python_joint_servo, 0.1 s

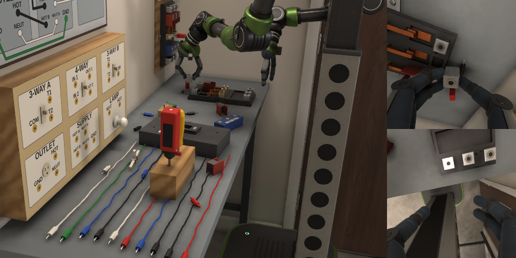R joints -5 -56 136 41 -75 93, 133 -147 966, 1 0 -100, -11 -99 0, 69, tips 0 -43 145, 12 43 147, -12 42 147. L joints -52 17 76 -32 -71 -106, 454 -187 937, 0 -17 -99, 97 24 -4, 19, tips 0 18 145, 12 -19 146, -12 -18 147. Torso joints 782. Base. Camera -35 1703 1492, 22 -90 -38, -97 -25 4
right.servo_j([-0.090, -0.971, 2.382, 0.708, -1.316, 1.618])
right.gripper.move(0.069)
right.move_thumb(0.000, -0.043, 0.145)
right.move_index(0.012, 0.043, 0.147)
right.move_middle(-0.012, 0.042, 0.147)
left.servo_j([-0.902, 0.302, 1.327, -0.561, -1.238, -1.856])
left.gripper.move(0.019)
left.move_thumb(0.000, 0.018, 0.145)
left.move_index(0.012, -0.019, 0.146)
left.move_middle(-0.012, -0.018, 0.147)
torso.move(0.782)
base.move(0.000, 0.000, 0.000)

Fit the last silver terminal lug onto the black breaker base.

right.servo_j([-0.086, -0.969, 2.382, 0.708, -1.319, 1.615])
right.gripper.move(0.070)
right.move_middle(-0.012, 0.043, 0.147)
left.servo_j([-0.934, 0.252, 1.307, -0.488, -1.073, -2.008])
left.gripper.move(0.005)
left.move_thumb(0.000, 0.010, 0.142)
left.move_index(0.012, -0.012, 0.145)
left.move_middle(-0.012, -0.010, 0.144)
